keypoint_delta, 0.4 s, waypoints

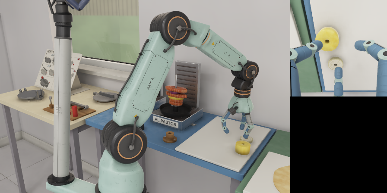R 363 488 985, 0 100 1, -38 -1 92, 68, tips 0 -42 146, 36 21 147, -37 21 147. Base. Camera 580, -1 32 95, 100 2 0

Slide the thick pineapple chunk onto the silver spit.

R515510478503499494501500503t500500501i500500501m500499500 B500500500
